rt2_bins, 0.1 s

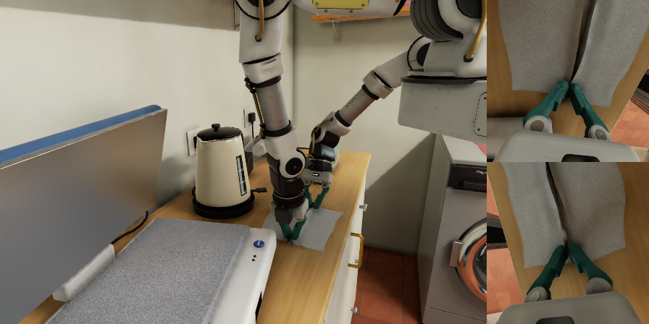R 382 205 16, -34 39 -86, 75 67 0, 1. L 275 327 16, 12 -14 -98, -75 -66 0, 1. Camera -292 627 409, 90 -30 -32, -33 -94 -5

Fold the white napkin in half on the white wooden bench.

0 128 129 134 128 128 128 255 128 128 133 128 128 128 255
